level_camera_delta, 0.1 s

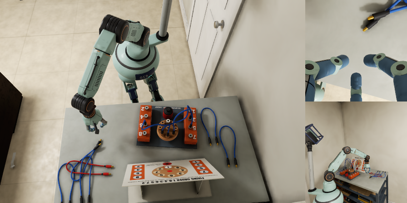R -296 1087 465, 3 100 1, -99 2 10, 27, tips 0 -21 146, 19 11 147, -19 11 147. Base. Camera 1213, 0 87 49, 100 0 0

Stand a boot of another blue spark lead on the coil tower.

R483510460500526503501i500500500m500500500 B500500500
